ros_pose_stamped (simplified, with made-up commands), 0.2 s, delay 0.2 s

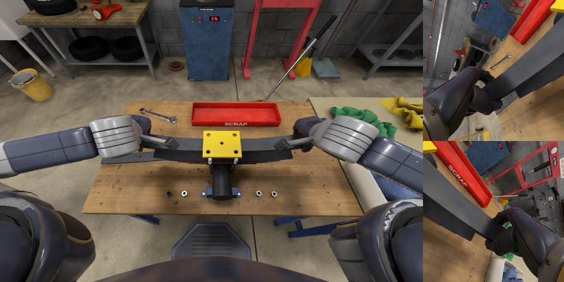R 389 -296 210, 3 -33 -94, 100 0 3, 29, tips 16 24 124, 23 71 125, 5 65 124, -10 42 56, -22 42 51. L 394 226 211, 3 34 -94, -100 2 -3, 33, tips 16 -22 124, 23 -72 125, 6 -68 125, -10 -43 56, -22 -42 51. Base. Head 0 56. Camera 108 -1 643, 55 0 -83, 0 -100 0
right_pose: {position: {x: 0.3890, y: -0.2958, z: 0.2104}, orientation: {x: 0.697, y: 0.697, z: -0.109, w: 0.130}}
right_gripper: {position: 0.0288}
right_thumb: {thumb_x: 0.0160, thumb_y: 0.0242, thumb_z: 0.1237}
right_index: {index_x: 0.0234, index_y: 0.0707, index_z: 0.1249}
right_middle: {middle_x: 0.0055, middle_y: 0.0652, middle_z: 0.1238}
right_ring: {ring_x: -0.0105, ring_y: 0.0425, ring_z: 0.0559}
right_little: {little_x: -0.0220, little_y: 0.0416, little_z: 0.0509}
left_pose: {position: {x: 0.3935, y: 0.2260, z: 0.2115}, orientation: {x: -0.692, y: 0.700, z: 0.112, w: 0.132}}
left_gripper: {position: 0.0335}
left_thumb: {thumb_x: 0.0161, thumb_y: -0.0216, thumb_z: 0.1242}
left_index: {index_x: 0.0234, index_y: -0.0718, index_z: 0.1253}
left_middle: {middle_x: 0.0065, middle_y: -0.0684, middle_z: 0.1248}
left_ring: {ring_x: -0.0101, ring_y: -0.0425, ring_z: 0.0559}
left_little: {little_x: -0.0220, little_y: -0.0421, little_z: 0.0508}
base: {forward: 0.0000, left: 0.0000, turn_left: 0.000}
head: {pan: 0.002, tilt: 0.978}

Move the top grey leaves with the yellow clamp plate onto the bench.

right_pose: {position: {x: 0.4182, y: -0.2452, z: 0.2257}, orientation: {x: 0.697, y: 0.696, z: -0.106, w: 0.133}}
right_gripper: {position: 0.0142}
right_thumb: {thumb_x: 0.0175, thumb_y: 0.0521, thumb_z: 0.1146}
right_index: {index_x: 0.0218, index_y: 0.0545, index_z: 0.1207}
right_middle: {middle_x: 0.0052, middle_y: 0.0554, middle_z: 0.1198}
right_ring: {ring_x: -0.0107, ring_y: 0.0427, ring_z: 0.0556}
right_little: {little_x: -0.0216, little_y: 0.0415, little_z: 0.0509}
left_pose: {position: {x: 0.4237, y: 0.2718, z: 0.2263}, orientation: {x: -0.692, y: 0.701, z: 0.106, w: 0.136}}
left_gripper: {position: 0.0184}
left_thumb: {thumb_x: 0.0180, thumb_y: -0.0527, thumb_z: 0.1139}
left_index: {index_x: 0.0216, index_y: -0.0543, index_z: 0.1204}
left_middle: {middle_x: 0.0053, middle_y: -0.0559, middle_z: 0.1193}
left_ring: {ring_x: -0.0102, ring_y: -0.0428, ring_z: 0.0557}
left_little: {little_x: -0.0216, little_y: -0.0421, little_z: 0.0507}
base: {forward: -0.0001, left: 0.0001, turn_left: 0.000}
